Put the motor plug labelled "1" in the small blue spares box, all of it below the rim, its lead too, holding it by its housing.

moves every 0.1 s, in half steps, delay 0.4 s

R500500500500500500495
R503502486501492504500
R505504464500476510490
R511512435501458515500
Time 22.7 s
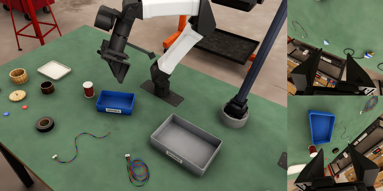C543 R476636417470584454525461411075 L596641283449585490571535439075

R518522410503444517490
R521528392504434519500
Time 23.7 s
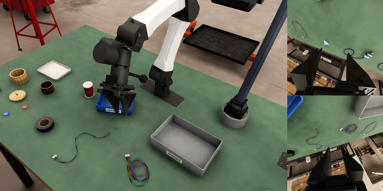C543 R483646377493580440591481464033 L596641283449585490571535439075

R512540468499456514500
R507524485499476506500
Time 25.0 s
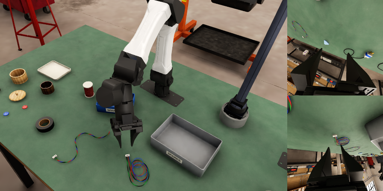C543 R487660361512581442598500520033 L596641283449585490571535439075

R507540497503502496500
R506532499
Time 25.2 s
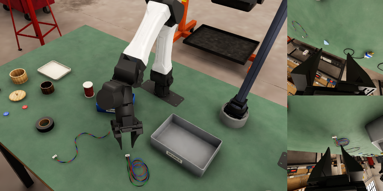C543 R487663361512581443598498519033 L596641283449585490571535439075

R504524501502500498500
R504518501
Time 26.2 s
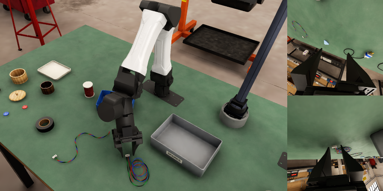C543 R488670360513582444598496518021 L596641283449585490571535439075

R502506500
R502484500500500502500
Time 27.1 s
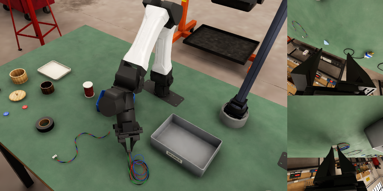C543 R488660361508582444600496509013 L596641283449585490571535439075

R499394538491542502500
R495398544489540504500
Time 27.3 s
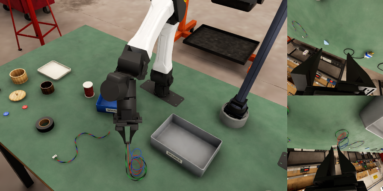C543 R487649362500581441600497495013 L596641283449585490571535439075

R493402554489540506500
R494410562491540506500
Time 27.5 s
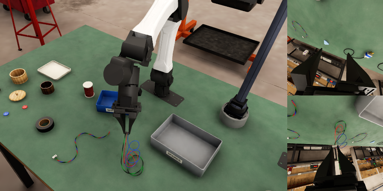C543 R487640365491580440598498482013 L596641283449585490571535439075

R496416571491542506500
R495424577491542506500
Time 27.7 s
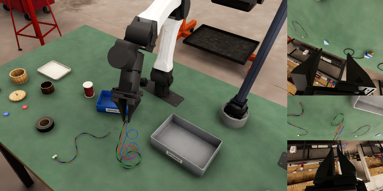C543 R486630368482578440595497468013 L596641283449585490571535439075

R494432582490540508500
R493440586492542509500
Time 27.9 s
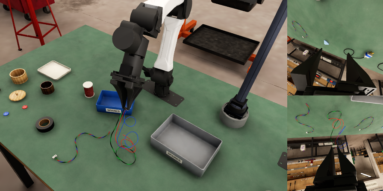C543 R485621374472576441590498456013 L596641283449585490571535439075

R494446591495542507500
R500454596495542505500
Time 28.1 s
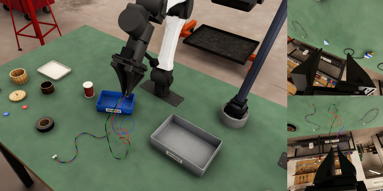C543 R485614380463573443582498444013 L596641283449585490571535439075

R505462601495542505500
R513474600497534506500
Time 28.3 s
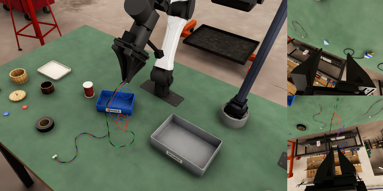C543 R485608388453570447574499433013 L596641283449585490571535439075

R516484595499526504500
R522492586500518500500
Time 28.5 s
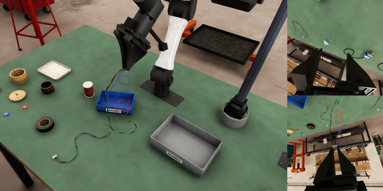C543 R484603397445569453564499423013 L596641283449585490571535439075

R528496575498512500500
R533502560
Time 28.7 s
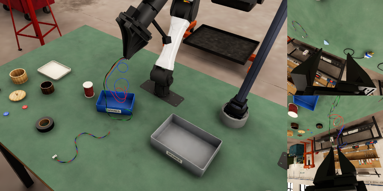C543 R485600407438567459553499416013 L596641283449585490571535439075

R534506545
R529508528500498498500
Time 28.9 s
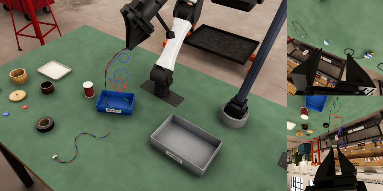C543 R486599415434566465547499412013 L596641283449585490571535439075

R523510517
hold
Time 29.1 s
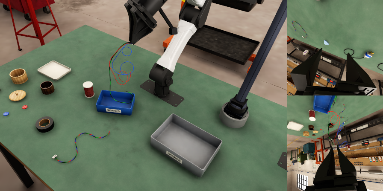C543 R489599422433566467543499410013 L596641283449585490571535439075

hold
hold
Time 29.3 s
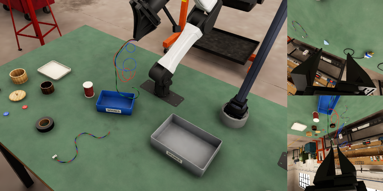C543 R492599427432566467542498409013 L596641283449585490571535439075

hold
hold
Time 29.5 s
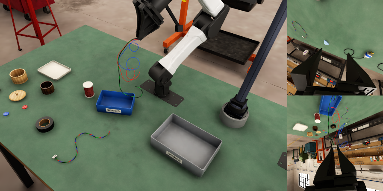C543 R493599428433566467542499409013 L596641283449585490571535439075

hold
hold
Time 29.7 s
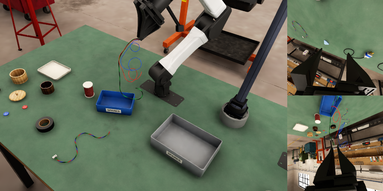C543 R494600428433566467543498410013 L596641283449585490571535439075

hold
hold
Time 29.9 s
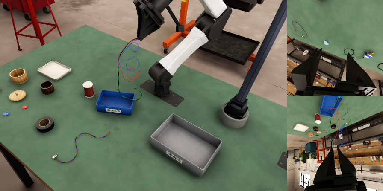C543 R494600428433566467543498410013 L596641283449585490571535439075

hold
hold
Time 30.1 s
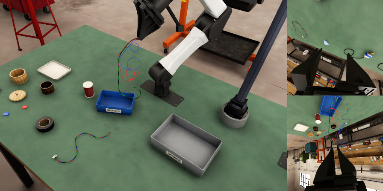C543 R494600428433566467543498410013 L596641283449585490571535439075

hold
hold
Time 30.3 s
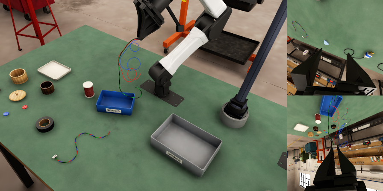C543 R494600428433566467543498410013 L596641283449585490571535439075

hold
R506506501
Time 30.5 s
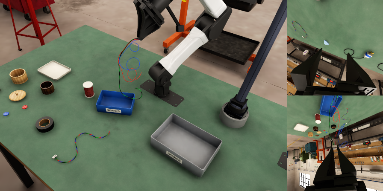C543 R494600428433566467543498410013 L596641283449585490571535439075

R508514500500496498500
R513528498501494496500
R514550493501488494500
R511568488504484493500
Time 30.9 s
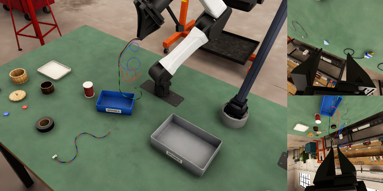C543 R494600428433566467543498410013 L596641283449585490571535439075

R499576485504488493500
R486576487503496494500
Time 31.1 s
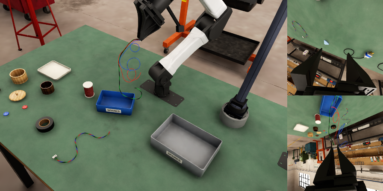C543 R494601428434567466544498410013 L596641283449585490571535439075

R478576489503502496500
R473576491503508494500
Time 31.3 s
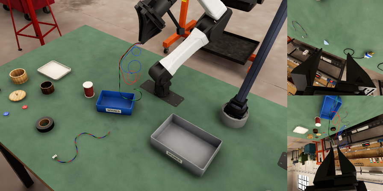C543 R496607427437569464547498412013 L596641283449585490571535439075

R469574492506516491500
R467572491508524489500
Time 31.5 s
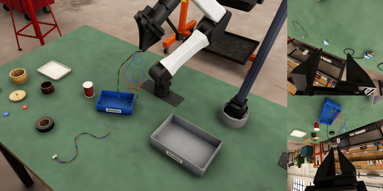C543 R495614426440571464550498413013 L596641283449585490571535439075

R467574493509530487500
R467574493507532487500
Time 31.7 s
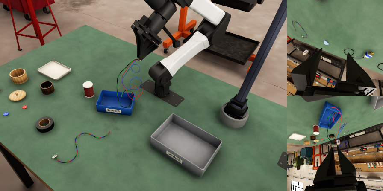C543 R493622425441573465549498413013 L596641283449585490571535439075

R469574494507534485500
R471572492507534485500
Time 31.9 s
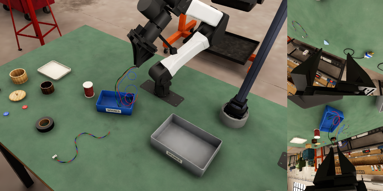C543 R490629424441575470543498410013 L596641283449585490571535439075

R477572491505534485500
R483570493505536487500
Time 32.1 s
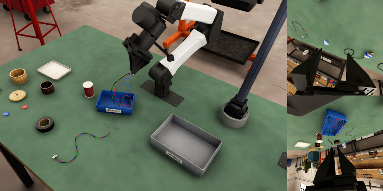C543 R487636423442579478534499406013 L596641283449585490571535439075

R489562492504538491500
R494554491503540494500
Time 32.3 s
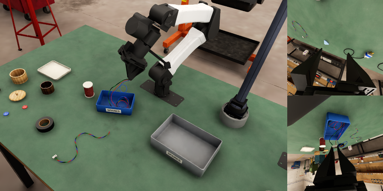C543 R484643423444582487523499403013 L596641283449585490571535439075

R495554493503540496500
R495554495502538498500
